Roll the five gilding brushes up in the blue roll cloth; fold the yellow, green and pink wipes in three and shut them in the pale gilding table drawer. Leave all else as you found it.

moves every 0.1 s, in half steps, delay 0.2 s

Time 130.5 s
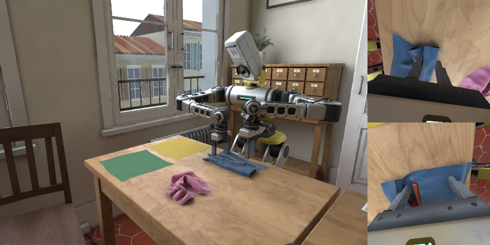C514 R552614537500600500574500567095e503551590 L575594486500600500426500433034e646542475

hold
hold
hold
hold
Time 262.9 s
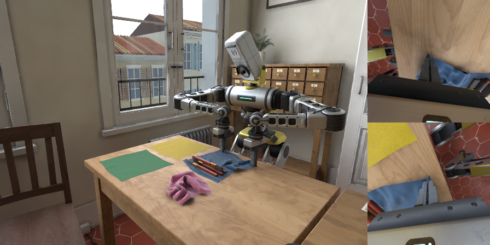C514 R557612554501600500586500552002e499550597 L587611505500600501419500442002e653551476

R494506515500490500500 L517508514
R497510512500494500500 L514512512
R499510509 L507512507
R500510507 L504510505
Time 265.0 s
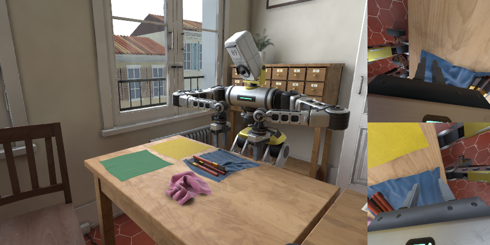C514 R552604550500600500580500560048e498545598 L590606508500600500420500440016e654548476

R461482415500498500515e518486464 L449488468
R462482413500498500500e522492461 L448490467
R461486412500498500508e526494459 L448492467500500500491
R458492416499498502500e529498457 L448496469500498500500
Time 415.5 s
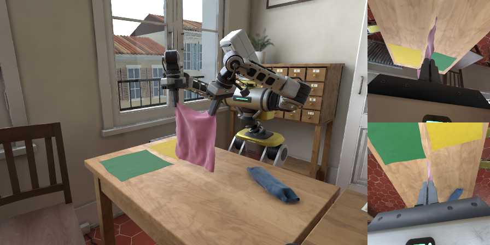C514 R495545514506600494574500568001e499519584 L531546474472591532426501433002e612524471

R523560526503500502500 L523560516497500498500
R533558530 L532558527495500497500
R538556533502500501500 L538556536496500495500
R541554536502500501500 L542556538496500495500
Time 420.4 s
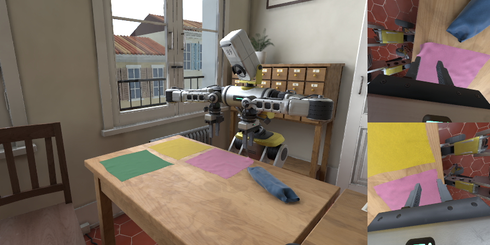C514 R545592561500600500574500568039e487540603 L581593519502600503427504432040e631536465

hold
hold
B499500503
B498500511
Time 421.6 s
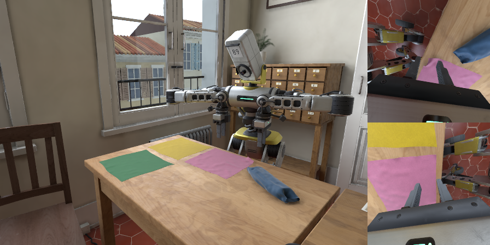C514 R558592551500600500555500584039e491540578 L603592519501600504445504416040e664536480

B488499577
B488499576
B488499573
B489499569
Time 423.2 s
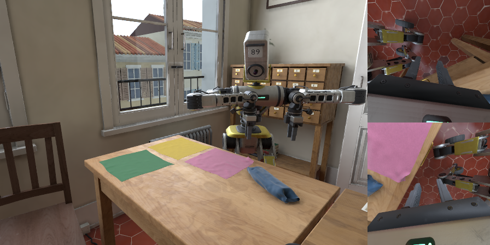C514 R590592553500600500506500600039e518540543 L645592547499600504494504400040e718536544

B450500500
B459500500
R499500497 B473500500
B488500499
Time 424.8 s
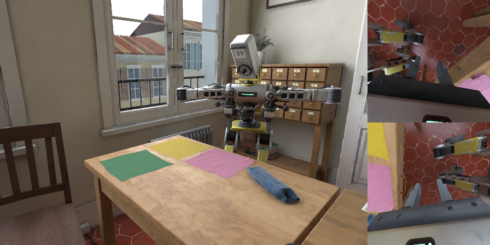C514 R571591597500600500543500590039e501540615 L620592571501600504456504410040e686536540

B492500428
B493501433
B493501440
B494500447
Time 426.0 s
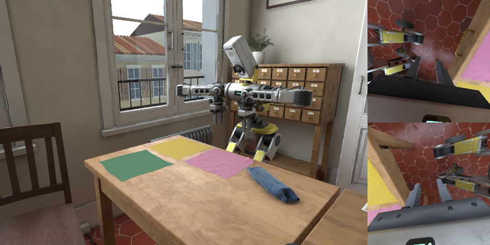C514 R560591623500600500574500568039e502540665 L596592580502600503426504433040e646536527

L491518489495500504500
L480536476492500509497
L471552468488500514500
L466564462483500518500
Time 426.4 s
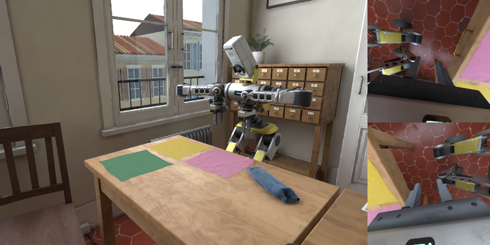C514 R560591623500600500574500568039e502540665 L594596578499600500426499433038e646538527

L466568462481500521500
L471566465479500524500
L477562470476498525500
L481554475475500526497
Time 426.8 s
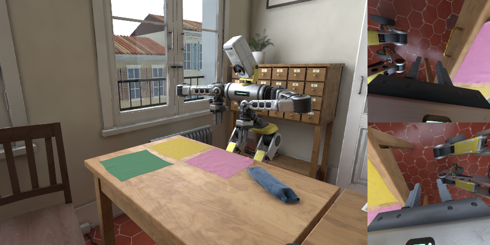C514 R560591623500600500574500568039e502540665 L587610570485598486428479434037e646546527

L484548477475500529500
L488546479475500529500
L489542480475500529500e503540507
L488538479475500529500
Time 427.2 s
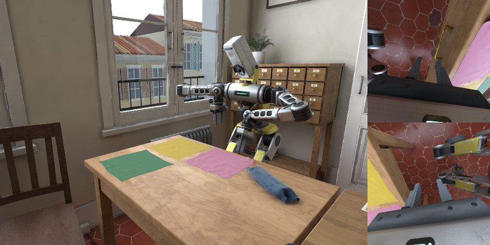C514 R560591623500600500574500568039e502540665 L583622564466588468435453440034e647555528

L483534479475500529500
L480530476475500529497
L480524476477500526500
L482520480481500521500
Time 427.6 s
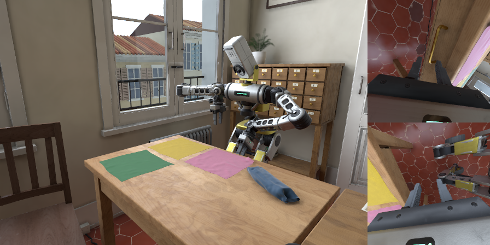C514 R560591623500600500574500568039e502540665 L580630559448571453447430452033e647564530

L486514485484500516500
L490508490489500512500
L495504494
L498502499499500502500
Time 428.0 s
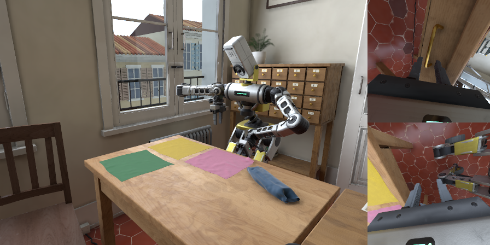C514 R560591623500600500574500568039e502540665 L577633556440558445457419461031e646570532

hold
hold
L487512487e491494499
L474524475
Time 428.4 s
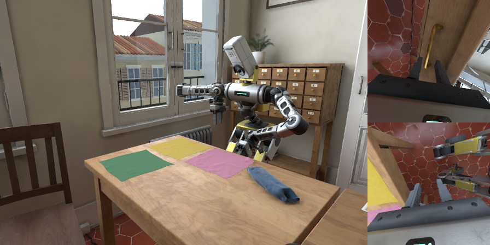C514 R560591623500600500574500568039e502540665 L577633556440557445458418461031e646570532

L468530473
L471528475
L483518486
L496506495
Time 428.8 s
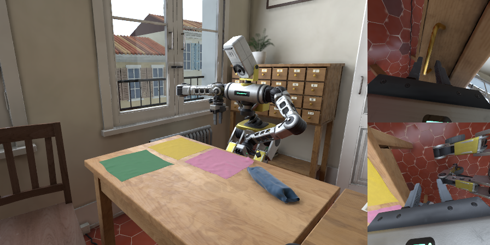C514 R560591623500600500574500568039e502540665 L570639550440557444458418461031e643570533

hold
hold
L500500500500500500469
hold
hold
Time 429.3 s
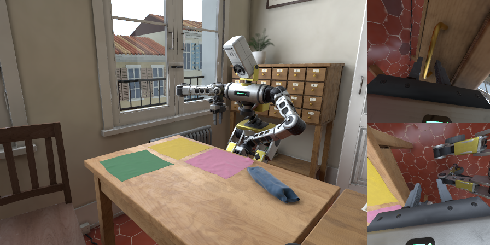C514 R560591623500600500574500568039e502540665 L570640550440557445458418461031e643571533

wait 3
L498494499
L502494501
L505494506
L509494508500500500500
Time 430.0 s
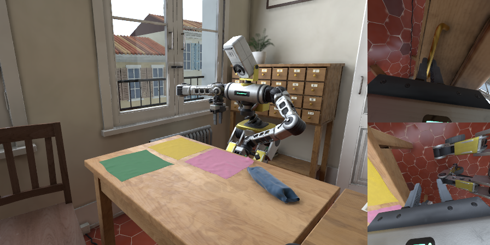C514 R560591623500600500574500568039e502540665 L570640550440558445457419461010e643571533

L510494510
L510494510
L510494510
L510494510500500500500
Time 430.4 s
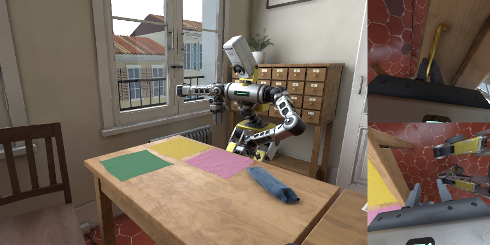C514 R560591623500600500574500568039e502540665 L572640551440558445457419461010e644571533

L510494510
L512494511
L512494511500500500500e498498499
L510494510
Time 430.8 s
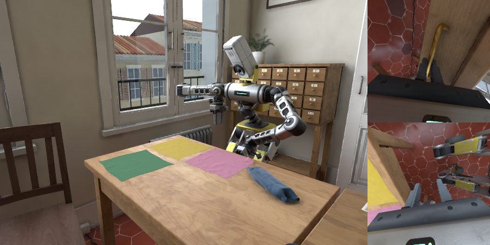C514 R560591623500600500574500568039e502540665 L574640553440558445457419460010e644572533

L507494507
L504494505500500500500
hold
hold
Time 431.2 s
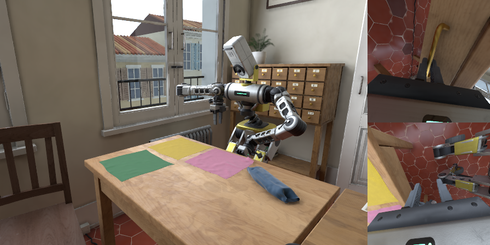C514 R560591623500600500574500568039e502540665 L575641554440559445457419460010e644572533

L513496513503500495500
L525496524510500490500
L537496535513500485500
L543498539517500482500
L545498543520502478500e508486496
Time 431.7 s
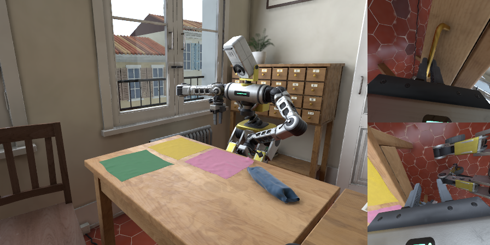C514 R560591623500600500574500568039e502540665 L579641557444565448452424456009e646571533

L545498543521500476500e507484493
L542498538521500476500e506484495
L540494537523500474500e505482493
L540494537524502475500e506482495
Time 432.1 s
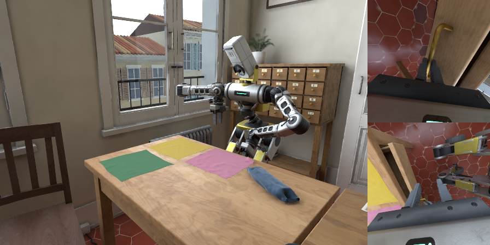C514 R560591623500600500574500568039e502540665 L588641566456580459441440446010e647568532

L538494536523502477500e505484496
L540494540521500476500e502488497
L544494542520500478500e501490498
L549494548520500478500
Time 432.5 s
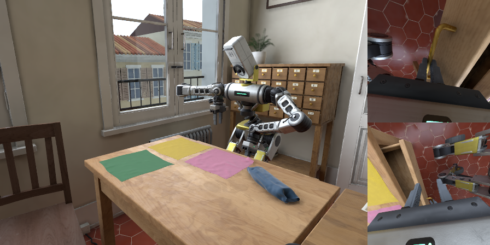C514 R560591623500600500574500568039e502540665 L596641573473593475432463437010e649565531

L553494551521500476500
L551494550519500479500
L545494543517500482500
L537496538515500486500
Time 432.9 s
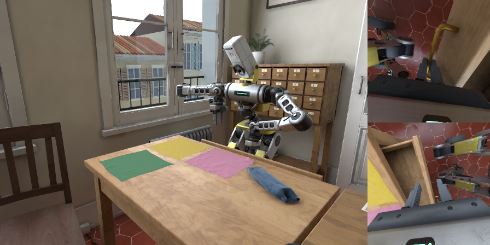C514 R560591623500600500574500568039e502540665 L607641583489599489427485433009e649565531

L525496527511500491500
L515496517
hold
hold
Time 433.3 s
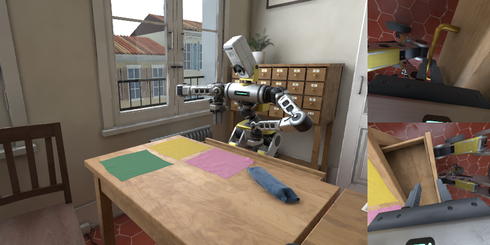C514 R560591623500600500574500568039e502540665 L614641589499600498426498432010e650566531

hold
L500492500500500500500
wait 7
L500500500500500500512
hold
hold
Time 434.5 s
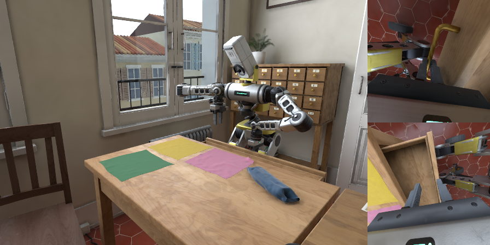C514 R560591623500600500574500568039e502540665 L614641590499600498426498432010e650566531

hold
hold
hold
R497500501 L501494503497500493500
R494500501500500500497 L502484508494500488503
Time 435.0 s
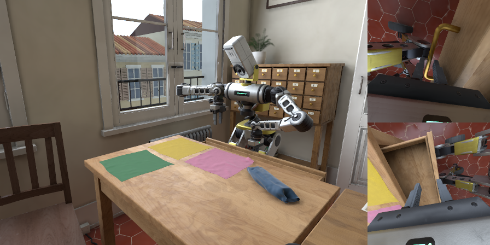C514 R560592623500600500574500568039e502540665 L614641590499600498426498432022e650566531

R487500501 L498470511491500482500
R478500500 L492456512490500479500
R467500499 L481440516496498481500
R455500498 L470428523504498483504
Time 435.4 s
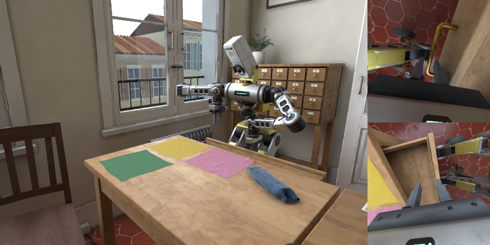C514 R557592623500600500574500568036e501540668 L614635592511599492426503432025e638566532

R447502495 L460428526506498487500
R445502496 L453430523506498495500
R442502496 L440434512506500502500
R440504495 L430440503504500508505
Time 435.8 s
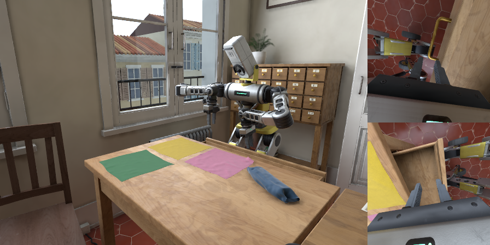C514 R546592622500600500574500568036e500541677 L605619597520598496428512432029e625561533

R440506495 L421446492503500509500
R440506495 L414450484503500509500
R440506492 L415462478502500508500
R441506491 L418474475502500508500
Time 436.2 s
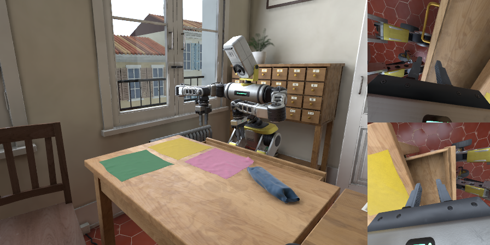C514 R533593621500600500574500568036e499542685 L588606595514599499427509432034e618553534

R441508486 L420484472502500508500
R441508486 L419488469502500508503e483484508
R440510485 L418492463500502507500
R441510484 L417494458500500507500
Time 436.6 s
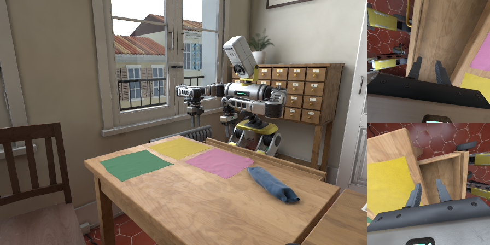C514 R520595618500600500574500568036e499544687 L570602589508600500427506432037e614549536

R440510481e500496490 L417496455500500507500
R441512479 L418496453500500507500
R443514478 L418496453500500507500
R444516476 L419500452500500507500
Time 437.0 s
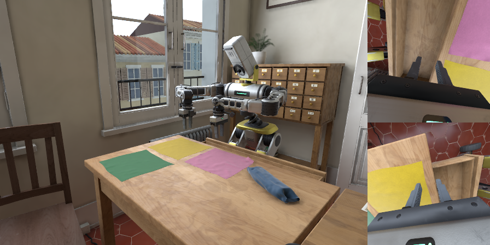C514 R507597614500600500574500568036e499544686 L552601579504600500426503432037e610548538

R446518473 L421506453
R447522471 L427510455498500503500
R453526473 L436518459
R461526476 L446524463e469502527
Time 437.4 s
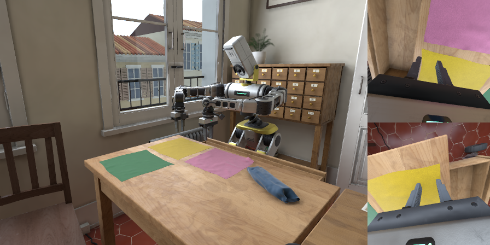C514 R494601608501600500574500568036e499546680 L535601569501600500426501433037e602548543

R470520480 L459524472
R480514486 L472516481
R490508493 L487510491
hold
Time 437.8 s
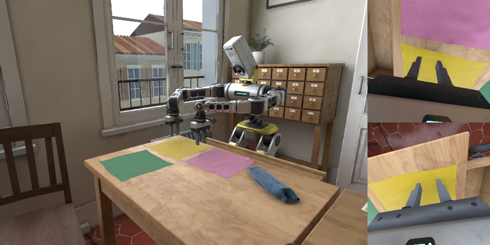C514 R488606603500600500574500568036e500548675 L526606562501600500426500433037e596549549

hold
hold
R497512501 L498514499
R496526502 L498528499
R496534502 L499534502
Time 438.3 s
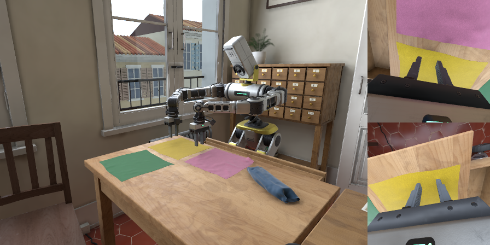C514 R487607603500600500574500568036e500549674 L525606562500600500426500433037e596550549

R496530502 L499530502
R497518501 L499518502
hold
hold
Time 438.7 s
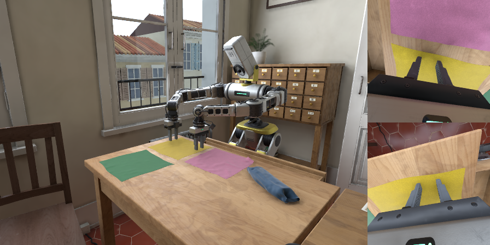C514 R486613604500600500574500567036e500551674 L525613562500600500426500432037e596553550

hold
R500502500 L500500500
R500504500 L500502500
R500506500 L500504500
R500506500 L500504500
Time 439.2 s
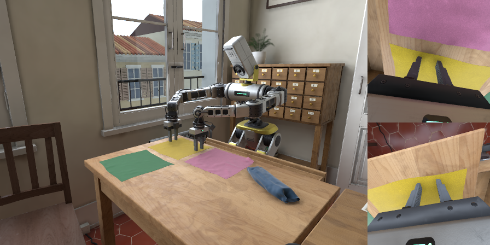C514 R486614604500600500574500568036e500552674 L525613562500600500426500432037e596553550

R502508501500500500492 L500502500500500500493
L500504500
R500506500
L500506500
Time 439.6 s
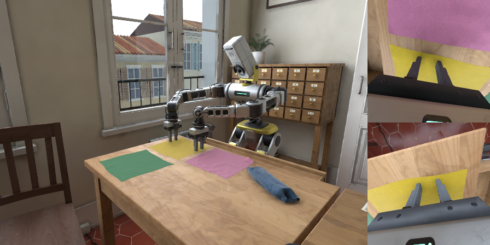C514 R486614604500600500574500567029e500552674 L525614562500600500426500432030e596553550

R500508500500500500495 L500506500500500500494
hold
hold
hold
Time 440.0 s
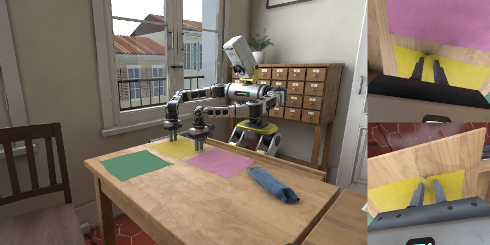C514 R486614603500600500574500567024e500552674 L525614562500600500426500433024e596553550

R500506500501500498493 L500506500500500500493
hold
R499508502500500500500
hold
R499508502500500500495 L501506498500500500494
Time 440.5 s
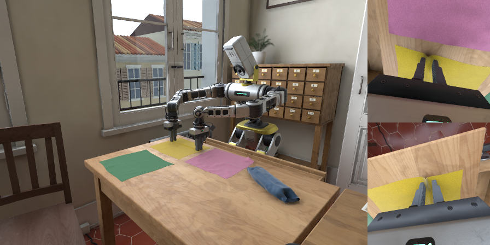C514 R486614603500600500574500567017e501552674 L525614562500600499426500432018e596553550

hold
L501508498
L501508498501500498500
R501510503
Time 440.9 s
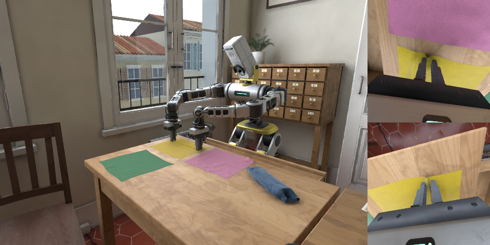C514 R486614603500600499574500567012e500552674 L525614562500600499426499432013e596553550

hold
hold
R501510503503500499494 L501506498500500500494
R501510503503500499494 L501506498500500500493
hold
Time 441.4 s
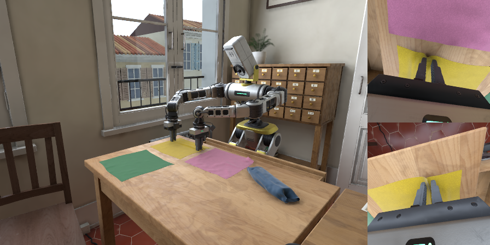C514 R486614603500600499574501567011e500552674 L525614562500600500426500433013e596554550

L500506500501500498495
hold
hold
hold
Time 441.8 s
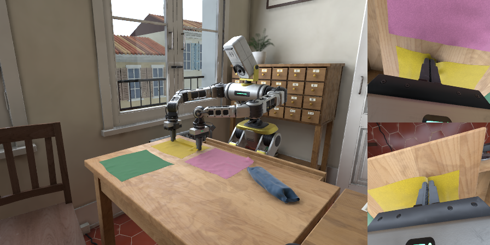C514 R486614603500600500574500567004e501552674 L525614562500600500426500433001e596554550

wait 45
R500502500500500500500
hold
R498502499500500500495
hold
R500502500500500500507 L501502498
L501490498
L501478498498500499519
